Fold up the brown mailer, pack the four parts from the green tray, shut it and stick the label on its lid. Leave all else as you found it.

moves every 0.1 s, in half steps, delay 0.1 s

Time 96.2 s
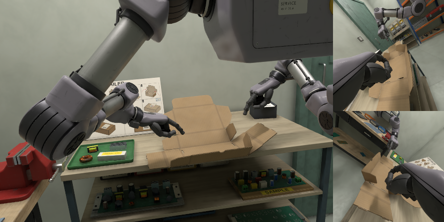C515 R585571483489599499401489492000t532578594i526610621m505540564r489537559l473536554e617559417 L493582455529594517418534454000t533422595i526390622m505460564r489463559l473464554e445534359

hold
R502500502
hold
hold
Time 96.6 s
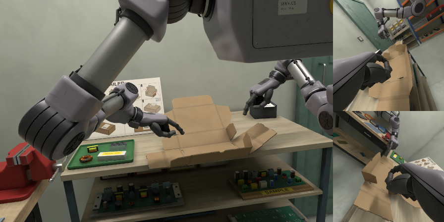C515 R585571483489599499401489492000t532578594i526610621m505540564r489537559l473536554e617559417 L492582455529594517418534454000t533422595i526390622m505460564r489463559l473464554e445534359

R500500502
hold
hold
B498505502
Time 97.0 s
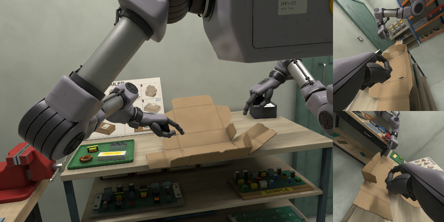C515 R585571484489599499401489492000t532578594i526610621m505540564r489537559l473536554e617559417 L492582455529594517418534454000t533422595i526390622m505460564r489463559l473464554e445534359

B493517505
B488532510
R493502495500500500500 B484541513
B484541513
